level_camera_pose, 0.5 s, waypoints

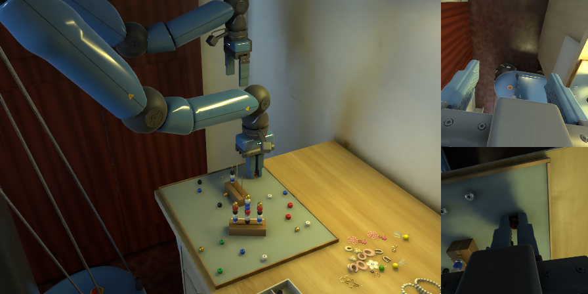R 76 672 982, 0 100 0, 91 0 42, 12. L 37 498 1265, 0 100 0, 37 0 -93, 94. Base. Camera 695, -1 51 86, 100 3 0
R519668496500600500591500542012 L509625566500600500537500407094 B500500500

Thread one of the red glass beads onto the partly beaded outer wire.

R515658492500600500591500542010
